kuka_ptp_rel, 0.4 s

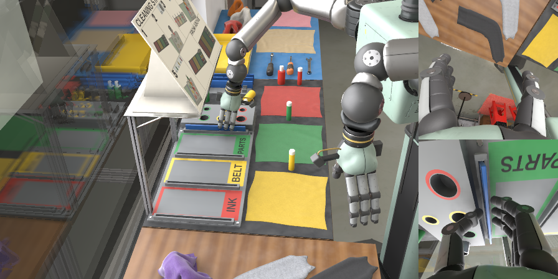R joints 90 66 -114 104 -59 -15 53, 507 -403 54, 19 -5 -98, 31 95 1, 14, tips 0 -19 145, 23 13 146, 0 14 147, -23 13 146. L joints 2 131 8 124 -71 38 -138, 380 411 375, 0 0 -100, 0 -100 0, 126, tips 0 76 145, 23 -74 147, 0 -74 147, -23 -74 147. Torso joints 776. Base. Camera 765 1136 1097, -10 -81 -58, -98 17 -7

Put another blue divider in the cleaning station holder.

R: PTP_REL {A1 3.00, A2 1.77, A3 2.07, A4 2.16, A5 -4.80, A6 1.42, A7 0.88}
R: GRIP(14.4)
R: SET_thumb({thumb_x 0.0, thumb_y 4.4, thumb_z -0.3})
R: SET_ring({ring_x 0.0, ring_y 1.3, ring_z 0.0})
L: PTP_REL {A1 -0.15, A2 0.05, A3 0.05, A4 -0.10, A5 0.05, A6 0.01, A7 -0.01}
